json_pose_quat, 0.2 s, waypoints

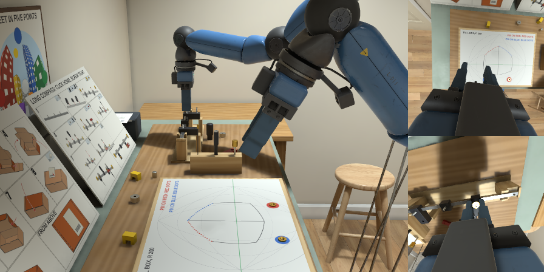R 593 -475 121, 0 0 -100, 0 -100 0, 16. L 433 244 250, 47 -7 -88, -14 -99 0, 40. Base. Camera 487 875 475, 3 -95 -32, -100 -3 -1
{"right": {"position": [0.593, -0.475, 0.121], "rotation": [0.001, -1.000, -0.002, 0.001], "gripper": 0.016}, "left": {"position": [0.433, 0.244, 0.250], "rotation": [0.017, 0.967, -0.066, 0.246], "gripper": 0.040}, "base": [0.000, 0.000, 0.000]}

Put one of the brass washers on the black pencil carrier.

{"right": {"position": [0.593, -0.475, 0.111], "rotation": [0.002, -1.000, -0.002, 0.000], "gripper": 0.000}}
